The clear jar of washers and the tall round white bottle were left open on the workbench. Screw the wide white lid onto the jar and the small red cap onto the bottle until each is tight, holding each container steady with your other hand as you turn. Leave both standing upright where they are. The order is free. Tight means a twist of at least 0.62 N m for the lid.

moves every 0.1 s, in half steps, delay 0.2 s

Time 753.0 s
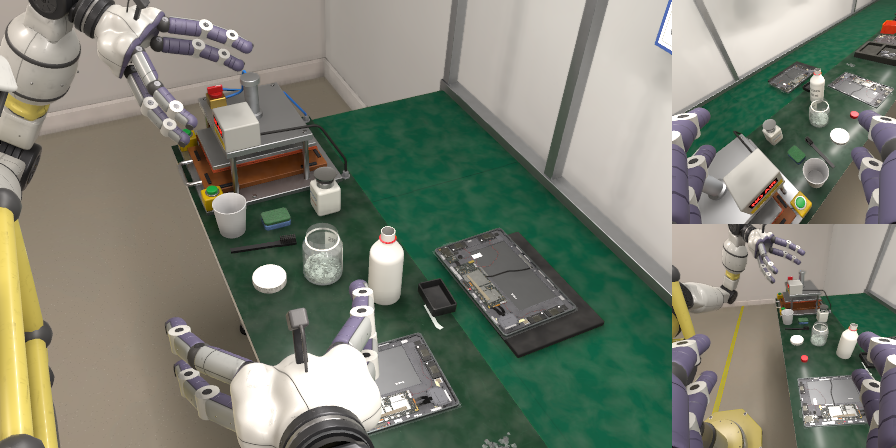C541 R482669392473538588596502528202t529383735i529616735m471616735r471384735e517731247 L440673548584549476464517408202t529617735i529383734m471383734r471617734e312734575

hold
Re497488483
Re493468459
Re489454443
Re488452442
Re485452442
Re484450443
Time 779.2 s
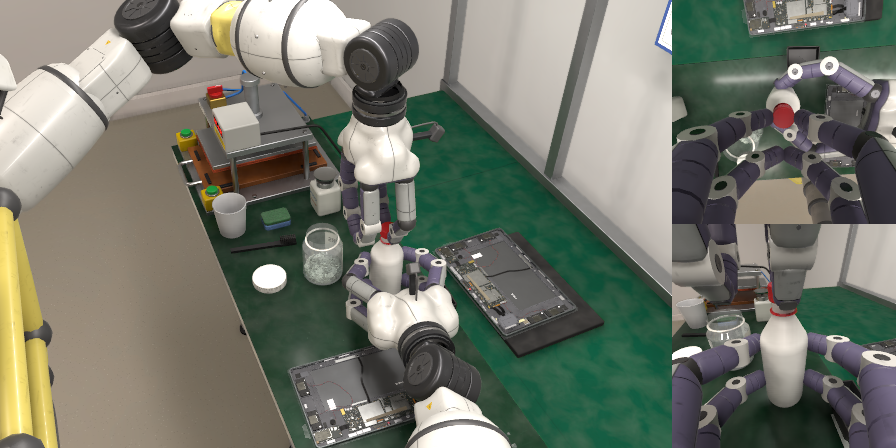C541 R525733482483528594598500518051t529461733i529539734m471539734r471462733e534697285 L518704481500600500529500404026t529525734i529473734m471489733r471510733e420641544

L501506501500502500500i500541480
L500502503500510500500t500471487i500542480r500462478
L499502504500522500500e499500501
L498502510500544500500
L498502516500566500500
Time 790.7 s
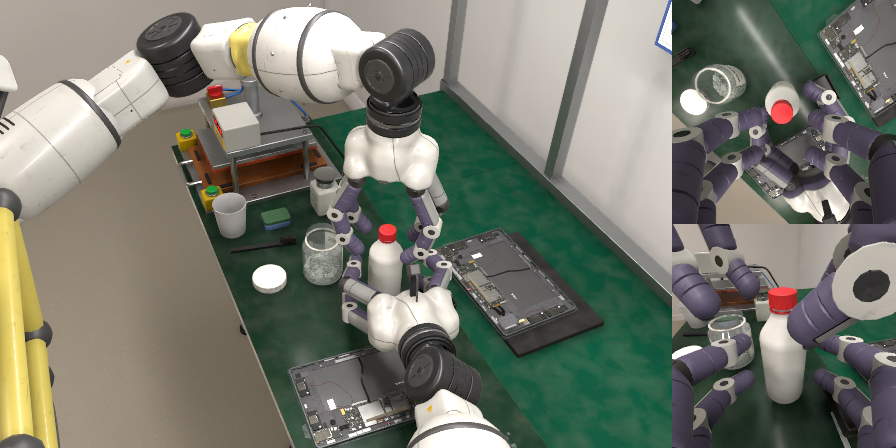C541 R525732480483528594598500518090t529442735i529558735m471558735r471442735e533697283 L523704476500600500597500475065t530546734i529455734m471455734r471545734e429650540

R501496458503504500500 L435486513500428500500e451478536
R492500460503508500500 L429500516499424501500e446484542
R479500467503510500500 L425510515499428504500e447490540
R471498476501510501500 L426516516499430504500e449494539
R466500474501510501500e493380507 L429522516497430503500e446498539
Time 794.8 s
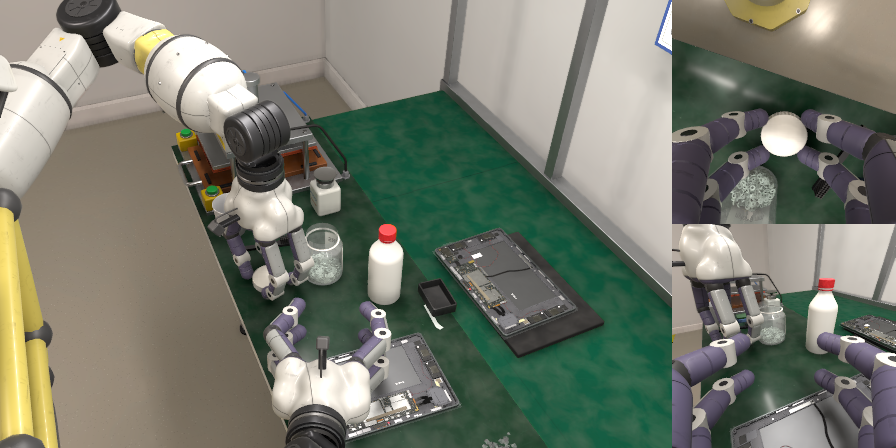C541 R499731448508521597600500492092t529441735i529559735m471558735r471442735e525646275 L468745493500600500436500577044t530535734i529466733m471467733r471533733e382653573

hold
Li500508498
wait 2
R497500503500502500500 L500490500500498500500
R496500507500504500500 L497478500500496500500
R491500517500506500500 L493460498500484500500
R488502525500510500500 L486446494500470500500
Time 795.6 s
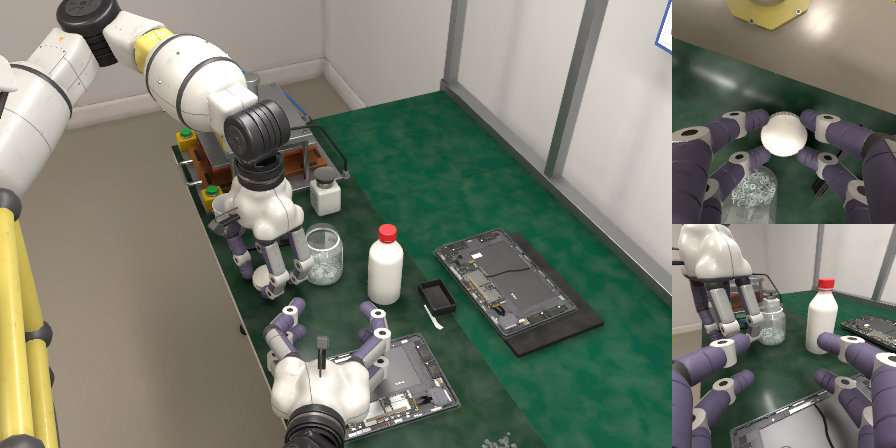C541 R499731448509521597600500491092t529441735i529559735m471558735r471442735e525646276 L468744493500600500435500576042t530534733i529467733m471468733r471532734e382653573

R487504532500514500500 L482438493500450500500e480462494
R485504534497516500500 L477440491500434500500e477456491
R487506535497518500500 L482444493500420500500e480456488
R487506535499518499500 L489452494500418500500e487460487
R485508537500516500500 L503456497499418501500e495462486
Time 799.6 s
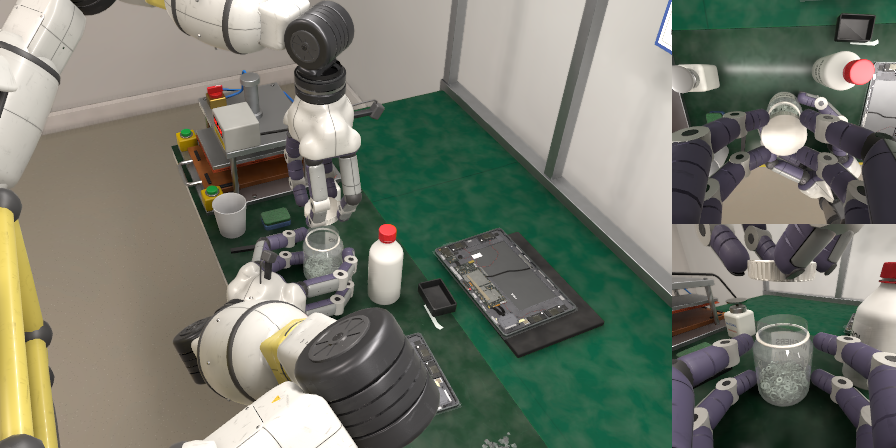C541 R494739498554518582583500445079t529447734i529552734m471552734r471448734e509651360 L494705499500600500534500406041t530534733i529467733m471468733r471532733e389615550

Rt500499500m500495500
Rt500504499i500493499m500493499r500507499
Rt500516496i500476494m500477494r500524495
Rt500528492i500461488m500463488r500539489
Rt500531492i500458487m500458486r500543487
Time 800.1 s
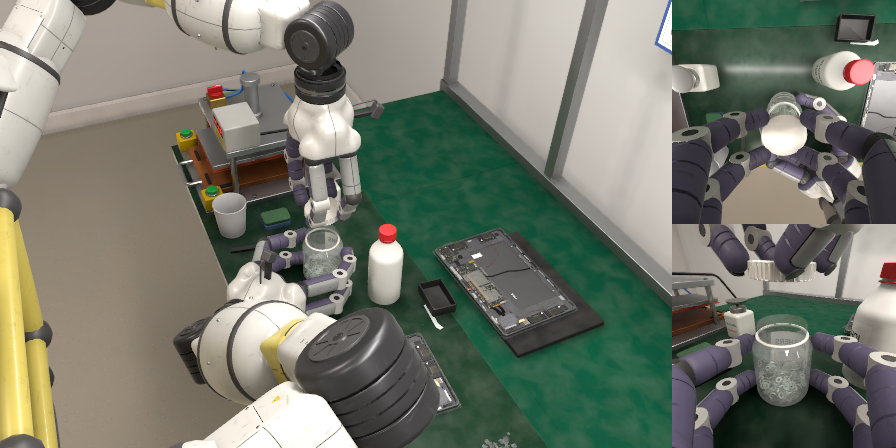C541 R494739498554518582583500445073t529449734i529548734m471547734r471448734e509651360 L494705499500600500534500406041t530534733i529467733m471468733r471532733e389615550

Rt500530492i500459487
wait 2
L500506500
L499514499
L499526499
L499534499
L499536499
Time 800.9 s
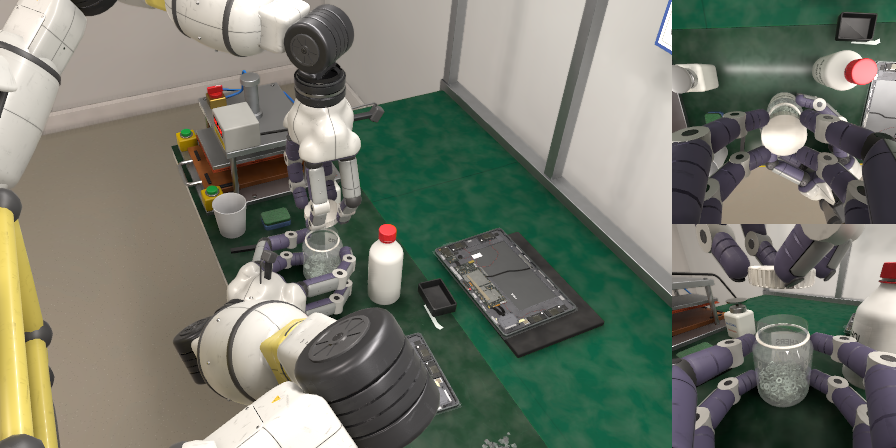C541 R494739498554518582583500445070t529452734i529547734m471546734r471450734e509651360 L494707499500600500534500406041t530534733i529467733m471468733r471532733e389616550

L499534499e501506504
L500528500
L500524500
L500518500
L500514500499500499500
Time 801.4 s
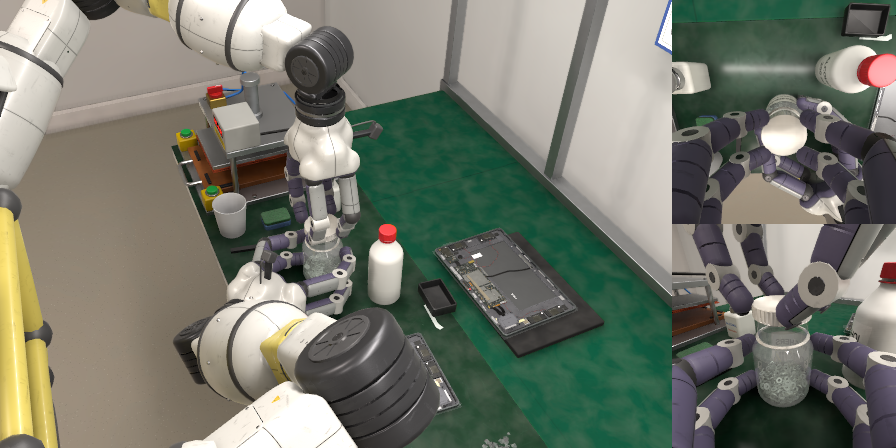C541 R494739498554518582583500445070t529452734i529547734m471546734r471450734e509651360 L494716499499600500534501406041t530534733i529467733m471468733r471532733e390618551

L500508500
L500506500
hold
hold
hold
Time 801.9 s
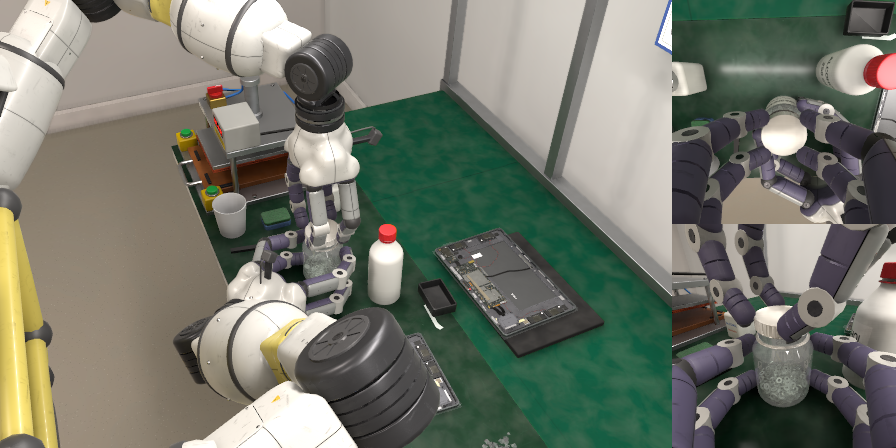C541 R494739498554518582583500445070t529452734i529547734m471546734r471450734e509651360 L494719499500600500534500406041t530534733i529467733m471468733r471532733e390619553

Lt500498499i500504499m500502499r500496499
L500502500t500499500i500501500m500501500r500499500
L500504500t500502500i500498500m500498500r500502500
L500508500i500499500r500501500
Lt500494499i500509498m500508499r500490498
L500504500t500484496i500523493m500522494r500476493
L500502500t500475491i500537486m500535487r500463486
Lr500465486
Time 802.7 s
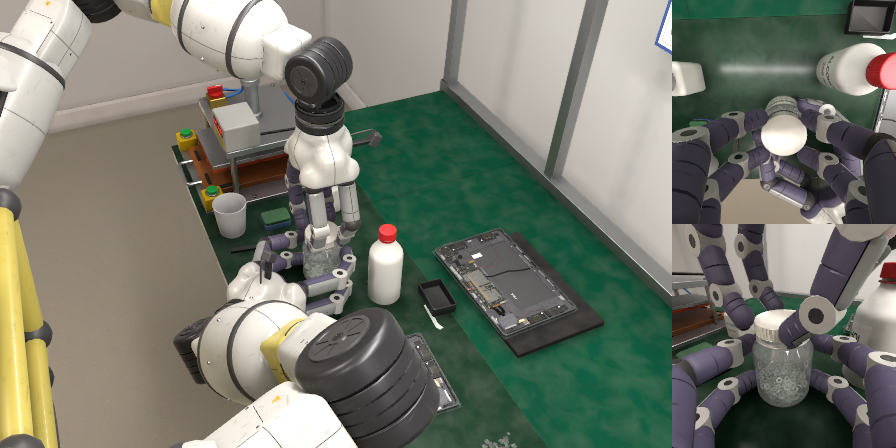C541 R494739498554518582583500445070t529452734i529547734m471546734r471450734e509651360 L494720499500600500534500406043t530534733i529466733m471467733r471532733e391620553

Lt499476490i500538484m500536484r500463484
Li500538484r500463484
Lr500462484
L500506500t499476491
hold
L500508500
L501508501500506500500
L500508500500516500500
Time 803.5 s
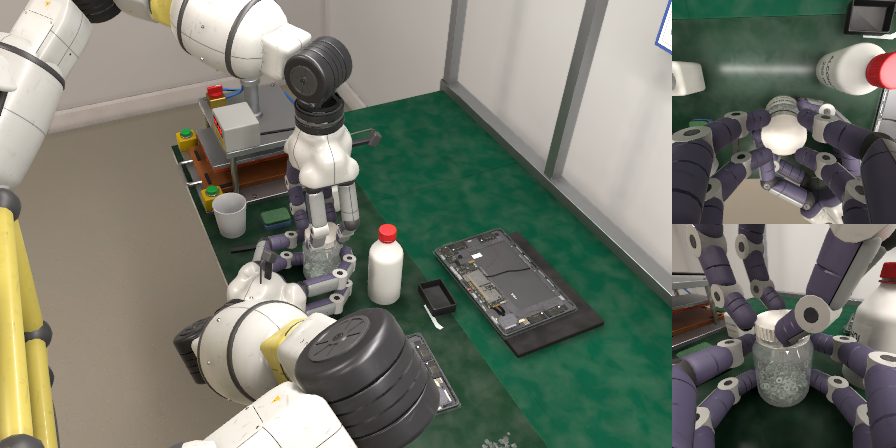C541 R494739498554518582583500445070t529452734i529547734m471546734r471450734e510651360 L494720499500600500534500406036t531530733i529469733m471471732r471529733e390620553

L500508500500534500500e504510504
L500508500501558499500e506516509
L500508500501580499500e507526513
L500508500500590500500e510532516
L501510499501596501500e511536517
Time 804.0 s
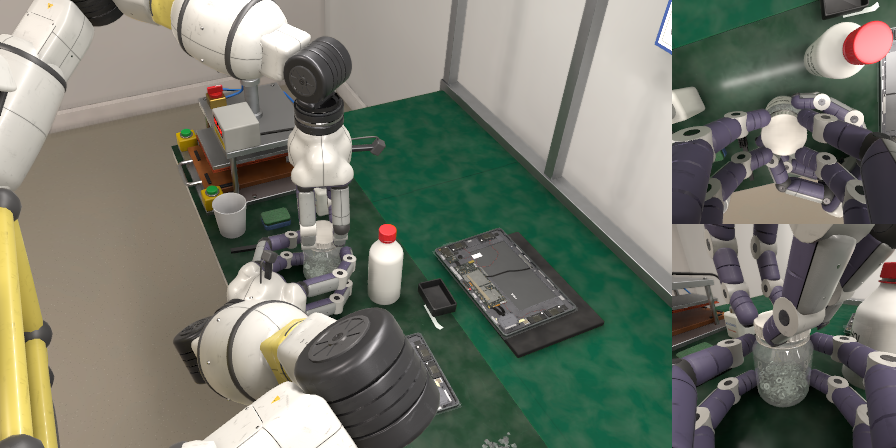C541 R494739498554518582583500445069t529452734i529547734m471546734r471450734e509651360 L494720499500600500502500400036t531530733i529469733m471471732r471529733e391622554

L501508499500600500500e510534516
L500508500500600500500e508532514
L500510500500600500500e508532514
L501510499500600500500e510532513
L501510499500600500500e510534513
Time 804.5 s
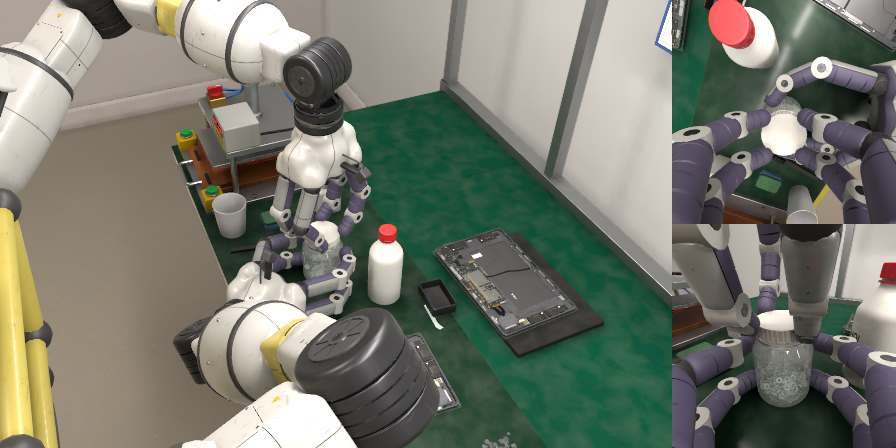C541 R494739498554518582583500445069t529452734i529547734m471546734r471450734e509651360 L494720499500600500424500435035t531530733i529469733m471471732r471529733e392630559

L501508499499600501500e508530511
L500510500499598501500e510530510
L499510499500598500500e507528510
L499510499500598500500e507530510
L500508497500598500500e508528509
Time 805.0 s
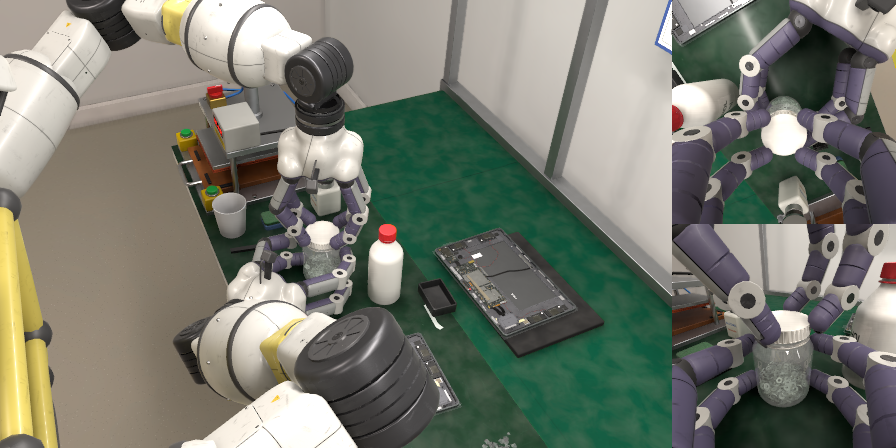C541 R494739498554518582583499445069t529452734i529547734m471546734r471450734e509651360 L494720499500600500403500522035t531530733i529469733m471471732r471529733e394638562

L500510500500598500500e507526507
L499510499500600500500e507526507
L499510499499598501500e508526506
L500510500500598503500e508524506
L499510499500600500500t498477491i501538484m501535485r501462484e508526506
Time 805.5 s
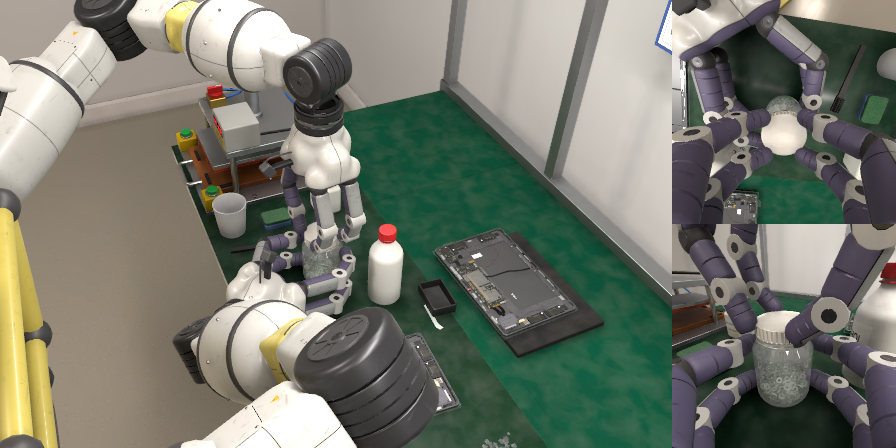C541 R494739498554518582583499445069t529452734i529547734m471546734r471450734e509650360 L494720499501600500459500591035t531530733i529469733m471471732r471529733e396644564

L499510499500600500500i501538484m501536485r501462484e504524507
L499510501500596500500i501538484m501535485r501462483e506524506
L500510500501596501500i501538484m501535485r501462483e507524504
L499510501500592503500i501538484m501536485r501462484e507524504
L500510500499586501500i501538484m501536485r501462484e506518503
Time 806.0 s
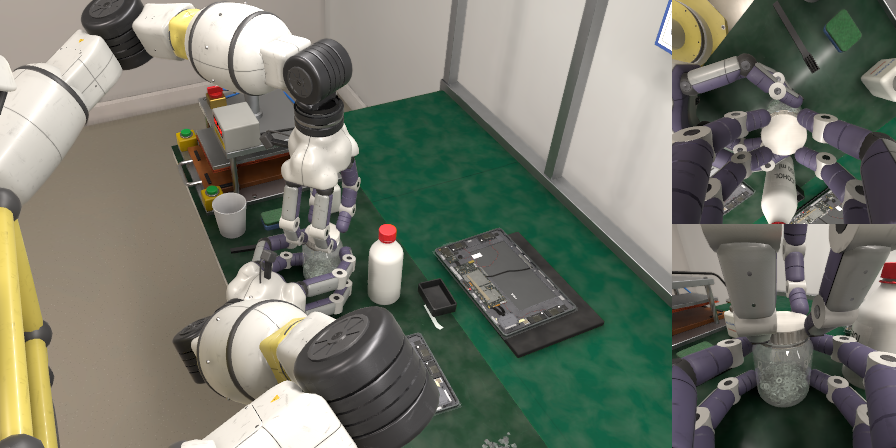C541 R494739498554518582583499445070t529452734i529547734m471546734r471450734e509650360 L494721499501600500547500588035t531530733i529469733m471471732r471529733e397650565

L499510501500576500500i501538484m501536485r501462484
L499508501500566500500i501538484m501536485r501462484
L500510500501554501500i501538484m501535485r501462484
L500510500501542501500i501538484m501535485r501462484
L500508500501532501500i501538484m501535485r501462484
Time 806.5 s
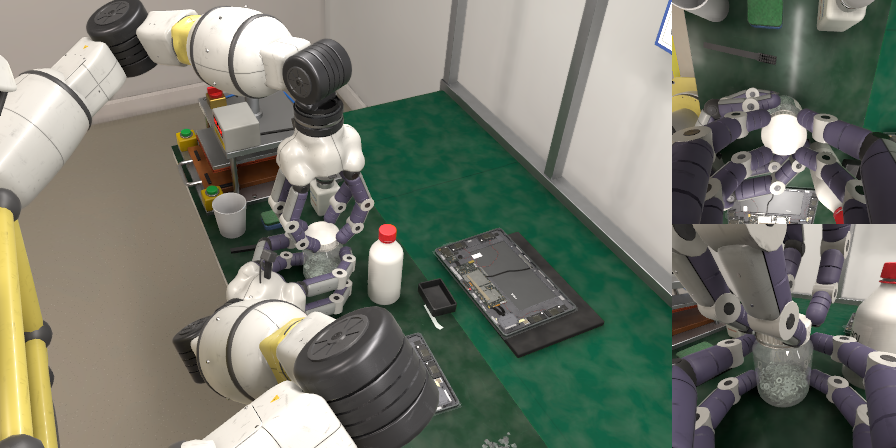C541 R494739498554518582583499445070t529452734i529547734m471546734r471450734e509650360 L494721499501600500594499535035t531530733i529469733m471471732r471529733e398655566

L499510501499522501500i502538484m502534485r502462483
Ri500461488r500543486 L499510501499516501500i502538484m502533485r502462483e499502501
Lt497482493i502534487m502529488r502467486
Lt497485494i502529489m502523491r502474490
Lt497489496i502524492m502518493r502479493
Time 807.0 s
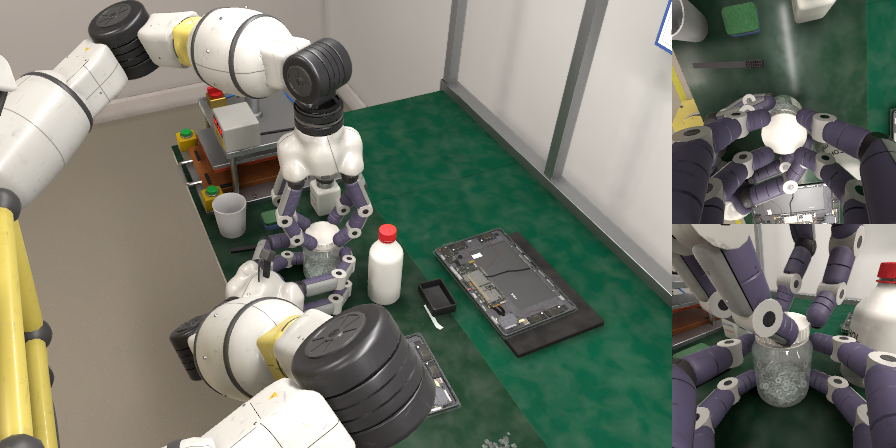C541 R494739498557518580582500442069t529451734i529546733m471545733r471450734e509651361 L494720498501600500598499517034t532528732i529469733m471474732r471527732e399656566

Lt497493498i502519494m502513496r502484496
L500512503501512501500t497496499i502514496m502507498r502490498
L500512503501518501500t497500500i502508498m502502500r502495499
L499512501500520503500t497502500i502504499m502497501r502499500
L499514501i502504499m502497501r502499500
Li502505498m502497500r502499500
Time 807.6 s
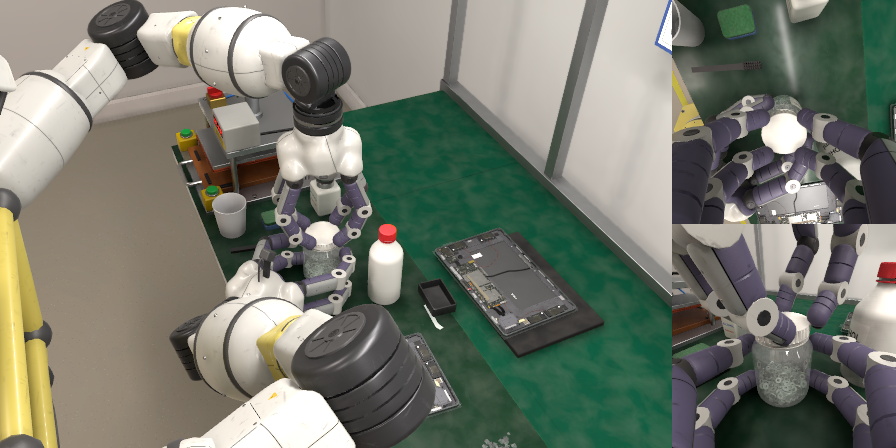C541 R494739498557518580582500442069t529451734i529546733m471545733r471450734e509651361 L494720498501600500599499512037t531530733i529468734m471473732r471529732e399656566

L500514503501506501500i502506499m502497501r502498500
Lt499500501i502506499m502497501r502498500
Li502506499m502498501r502498500
L499510501i501503499m501499500r501499500
L499506501500502503500t500500499i500501500m500501500r500499500
L499504501500500503500t500502500i500498500m500498500r500502500
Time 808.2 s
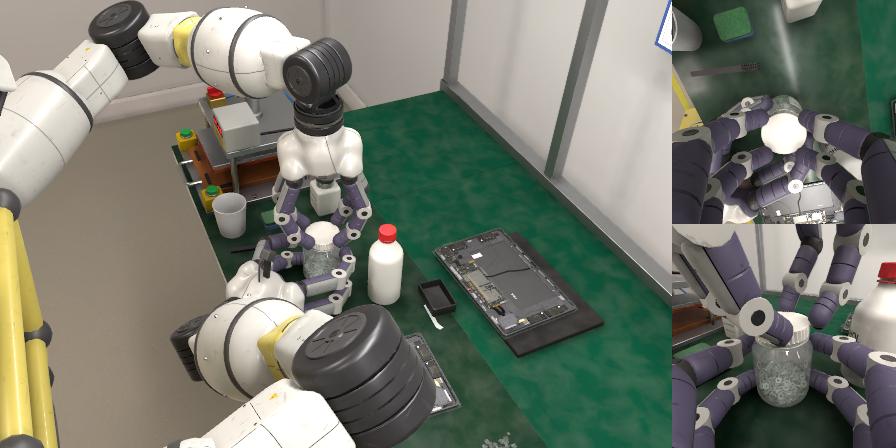C541 R494739498556518581582500443069t529451734i529546733m471545733r471450734e509651361 L494720498501600500600499509040t530532733i529466734m471472732r471530733e399656566

Lt500505500i500496500m500496500r500504500
L499508501500504500500t500509501i500492500m500490501r500510501
L500512500500506500500t499511501i500493500m500486502r500513501
L501510501t500501501i500500501m500492502r500504501
L500506500i500503500m500499501
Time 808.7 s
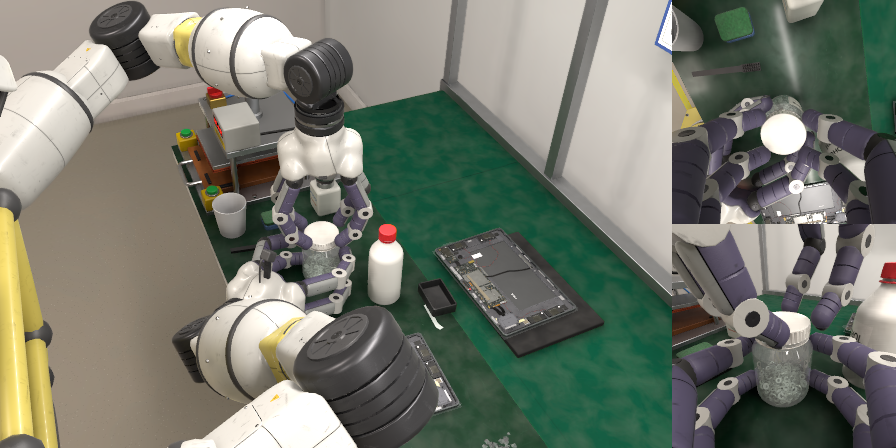C541 R494739498555518582583500445069t529451734i529546733m471545733r471450734e509650360 L494721499500600500600500509053t530538733i529460734m471465732r471536733e399656566

L500504500i500503500m500502501
L500502500t500496501i500505500m500503501r500497501
Lt499496501m500503501r500497501
Lt499496500i500504500m500504500r500496500
Lt500494500i500505500m500505500r500495500
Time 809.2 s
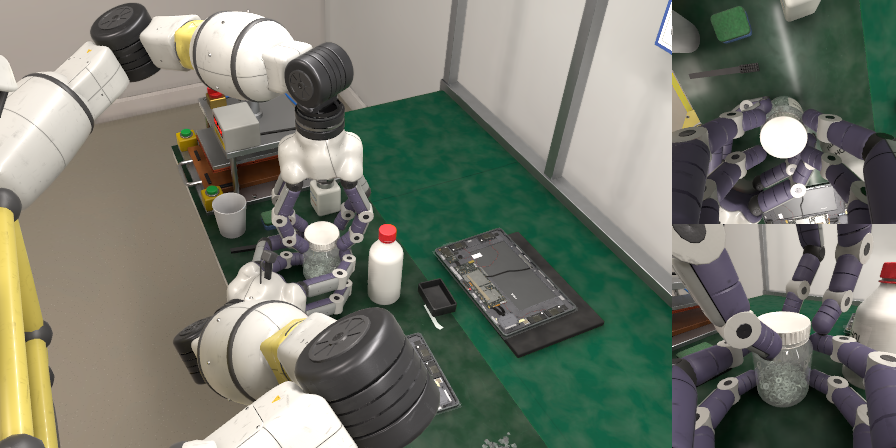C541 R494739498554518582583500445069t529451734i529546733m471545733r471450734e509651360 L494722499500600500600500508047t530536735i529463734m471462734r471538734e399657566

Lt500499500i500501500m500505500r500495500
Lm500505500r500495500
Lt500493498i500509498m500508498r500493498
Lt500482494i500525492m500522492r500478492
Lt500476491i500532488m500530488r500470488
Lt500475490i500534486m500533487r500468487
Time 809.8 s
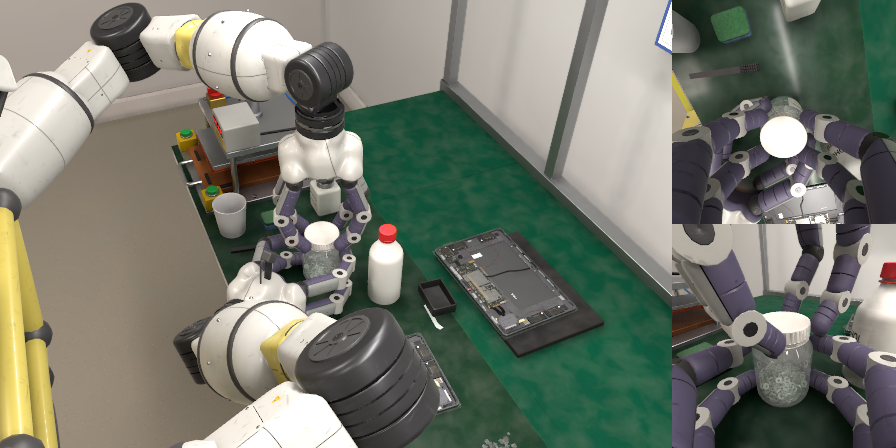C541 R494739498554518582583500445069t529451734i529546733m471545733r471450734e509651360 L494722499500600500600500508042t529533735i529465735m471466735r471533735e399657566

Lt500473489i500538484m500537485r500465485
L500500500500504500500t499471488i500541482m500540483r500461483
L500500500500506500500
Rt500530491i500461489 L500500500500510500500
L500498500500514500500
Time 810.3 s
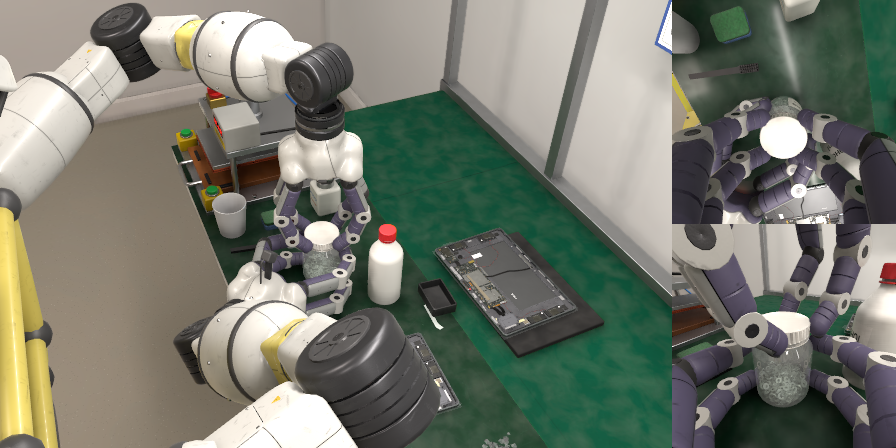C541 R494739498554518582584500445069t529451734i529546733m471545733r471450734e510650360 L494722499500600500600500506037t530530734i529468734m471469734r471530733e400657566

L500498500500518500500
L500498500500518500500e497494500
L499500501500518500500
L499498501500518500500
L499500501500516500500
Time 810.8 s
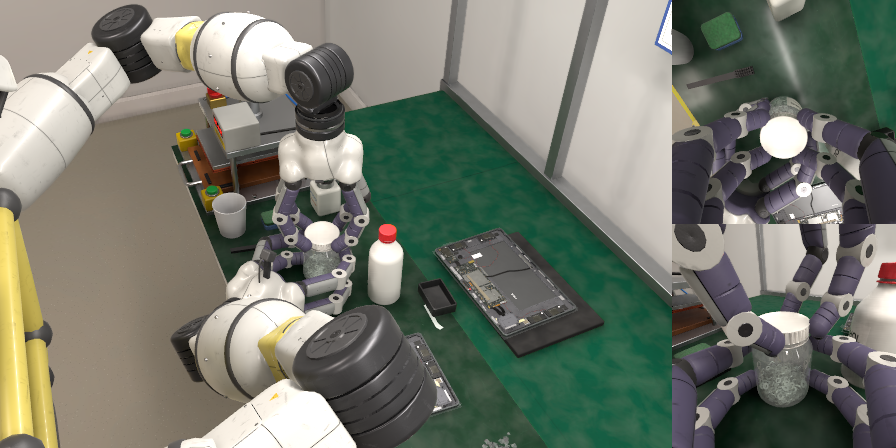C541 R494739498556518581582500443069t529451734i529546733m471545733r471450734e509651361 L494723498500600500600500496036t531530734i529468734m471470733r471530733e400658566

hold
Rt500531491i500463490m500460488 L500498500
hold
hold
L499498501
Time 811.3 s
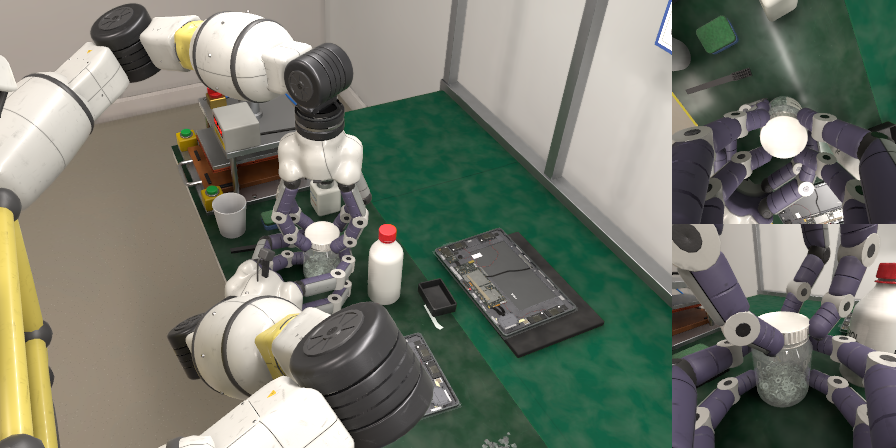C541 R494739498558518580581499441069t530451734i529546733m471545733r471449734e508651362 L494723498500600500600500491036t532529734i529468734m471470733r471530733e399658566

Lt498479492i501532488m501529489r501470489
Lt499493498i500511497m500510497r500489497
L499500501t500501500i500499500m500499500r500501500
Lt500503500i500497500m500497500r500503500
Lt499505500i500496500m500495500r500504500
Lt498515500i500487500m500484500r500513500
Lt497517500i500487500m500483500r500515500
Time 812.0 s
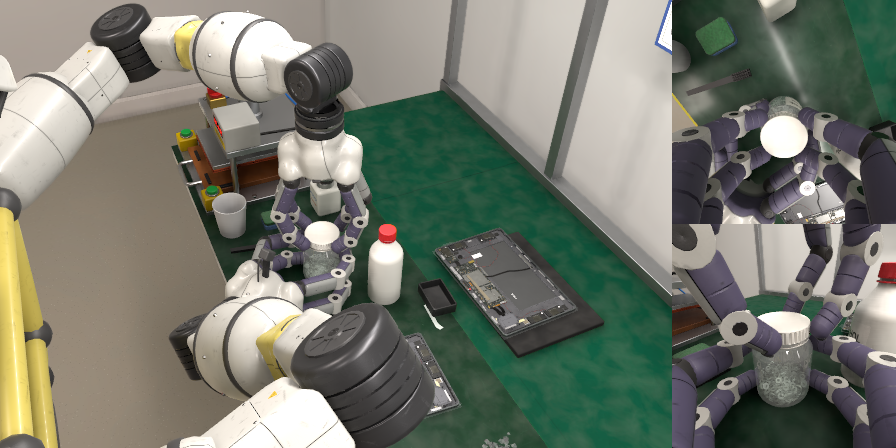C541 R494739498556518581582499443069t530451734i529547734m471545733r471450734e508651362 L494722499500600500599500489042t532532734i529464734m471468734r471534734e399658566

Ri500461489m500459487r500543486 L500500500500504500500t498510500i500493500m500488500r500509500
Lt499502500m500497501
Lt500498500
Lm500502500
hold
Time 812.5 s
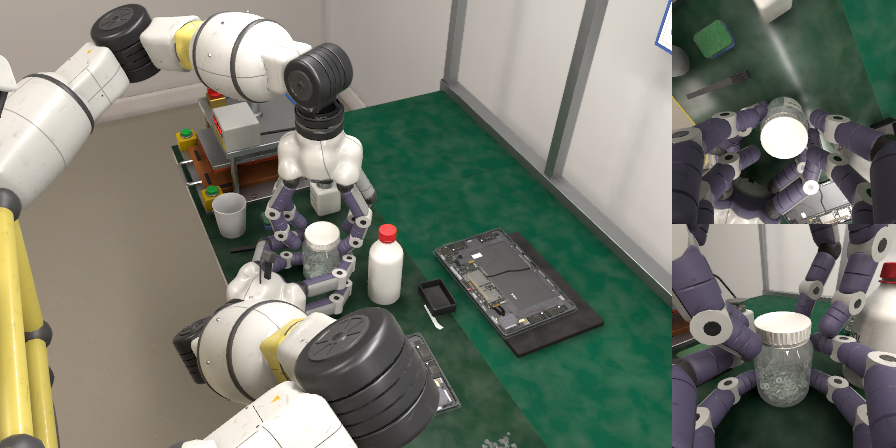C541 R494739498554518582583500445069t530452734i529547734m471546734r471450734e509651360 L494723499500600500599500486068t529547734i529453735m471453735r471547734e399658566

Lm500501500
hold
Rt500523494i500470492m500468491r500533491
Rt500508498i500489498m500489498r500512498
Rt500499500i500501500m500501500r500499500
Rt500497500i500503500m500503500r500497500
Rt500495500i500504500m500504500r500495500
Rt500490500i500511500m500511500r500491500
hold
Rt500496500i500506500r500497500
R499500499 L500498500
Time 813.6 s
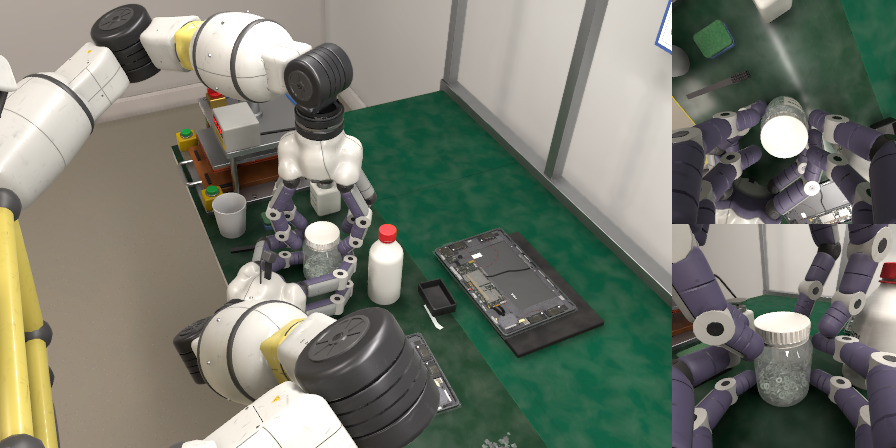C541 R494739498554518582583500445082t530445734i529553734m471552734r471444734e509651360 L494723499500600500599500486067t530546734i529454735m471454735r471547734e399658566

R493498490 L500490500
R488494479 L499478501
R476488459 L493456501501500496500
R467482440499498501500 L483438503503500492500
R464470426494492503500 L467432507504500484500e453472515
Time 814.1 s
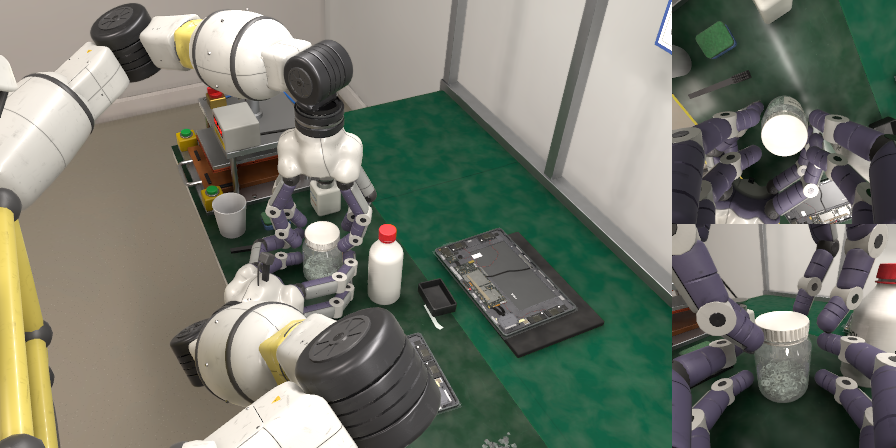C541 R493739496554518582583500445093t530441734i529559734m471559734r471441734e510650359 L494720499500600500599500486067t530546734i529454735m471454735r471547734e399657566

R470460420491488506500 L455438511507500479500e430476526
R474452419489484506500 L445442515507500473500e413482531
R480444422487482507500 L440444513507500473500e409490533
R485444425486482508500 L442448515506500475500e413496529
R488446428484482507500 L447452515506500477500e418498524
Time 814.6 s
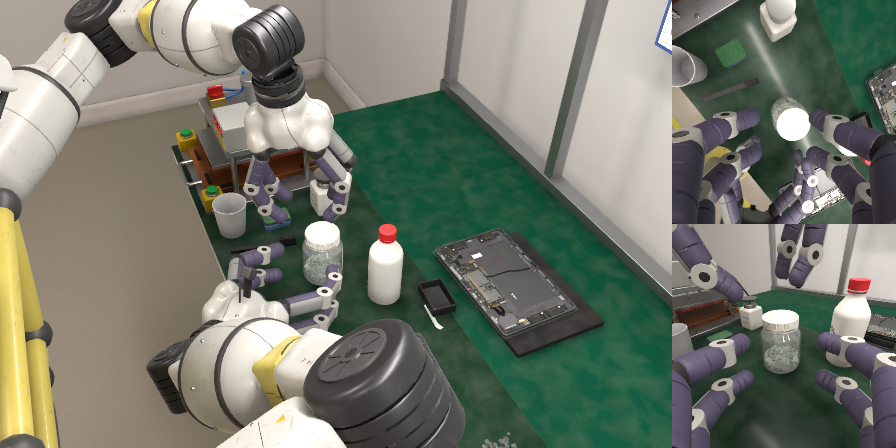C541 R484730477547524585588500452093t530441734i529559734m471559734r471441734e513637343 L486704501517598505598483486067t530546734i529454735m471454735r471547734e385651572

R487452438487484504500 L452458514504500482500
R489462452490486504500 L462468509503500486500
R496476467493490504500 L477480508503500492500
R496484479494494503500 L486488503501500496500
R499492490
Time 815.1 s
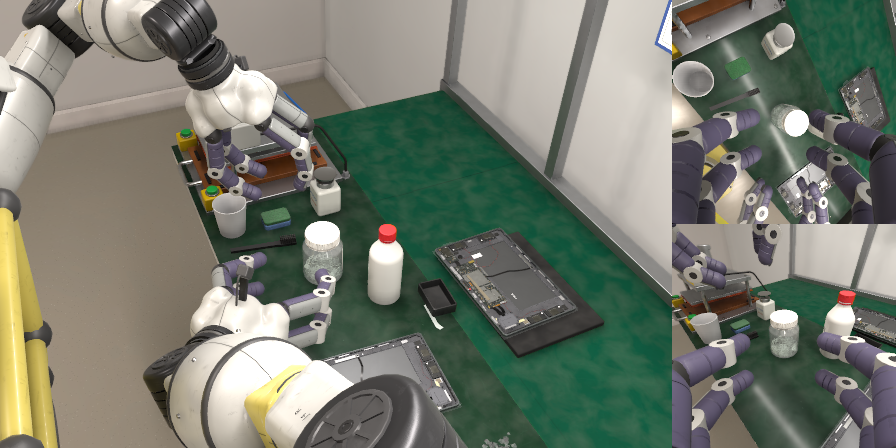C541 R479719460532535588594500466092t530441734i529559734m471559734r471441734e511618312 L473692505539591510591462485067t530546734i529454735m471454735r471547734e363651578

hold
hold
R500498500
hold
hold
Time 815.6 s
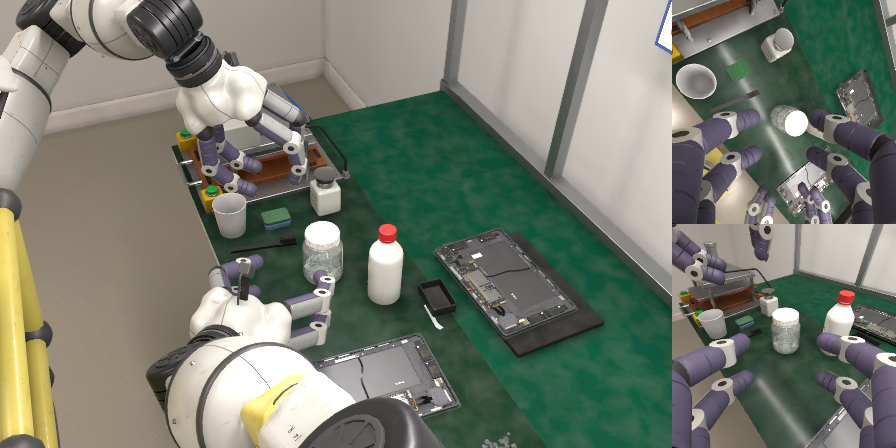C541 R479717457529538588595500468092t530441734i529559734m471559734r471441734e510614306 L472690506541590511591460485067t530546734i529454735m471454735r471547734e361652579

hold
hold
hold
hold
hold
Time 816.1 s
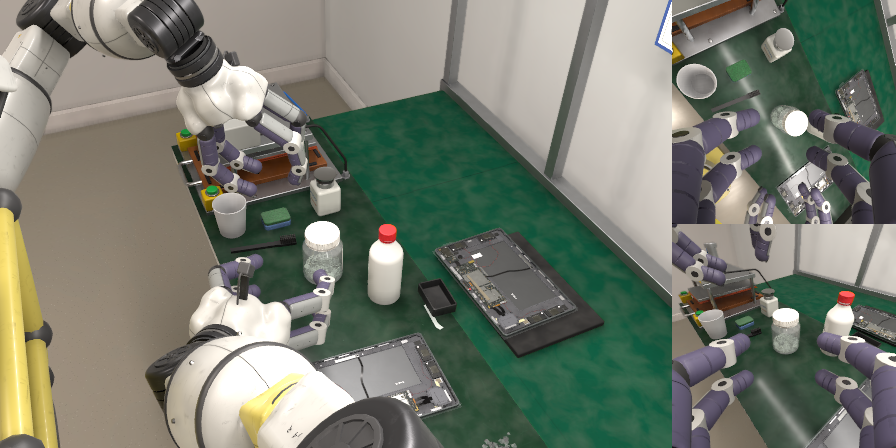C541 R479716457529538588595500468092t530441734i529559734m471559734r471441734e510614306 L472690506541591511591461485067t530546734i529454735m471454735r471547734e361652579

hold
hold
hold
hold
hold
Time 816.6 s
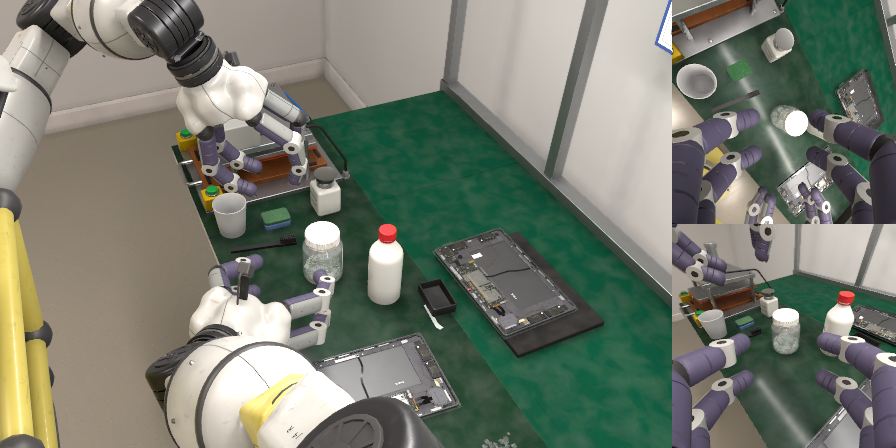C541 R479716457529538588595500468092t530441734i529559734m471559734r471441734e510614306 L472690506541591511591461485067t530546734i529454735m471454735r471547734e361652579

done
